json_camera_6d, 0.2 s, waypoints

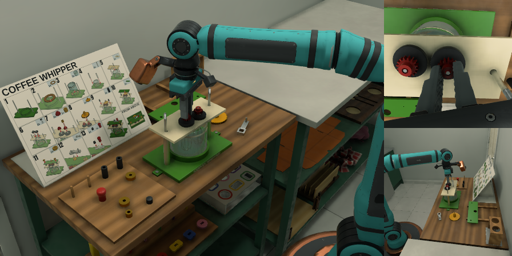R -16 -45 1237, 0 82 57, -46 51 -73, 15. Base. Camera 847, 0 -82 -58
{"arm": {"position": [-0.016, -0.045, 1.237], "rotation": [0.887, 0.267, -0.377, -0.462, 0.509, -0.726], "gripper": 0.015}, "base": [0.000, 0.000, 0.000]}

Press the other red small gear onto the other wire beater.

{"arm": {"position": [-0.016, -0.042, 1.239], "rotation": [0.883, 0.276, -0.380, -0.470, 0.507, -0.722], "gripper": 0.028}, "base": [0.001, 0.000, 0.000]}
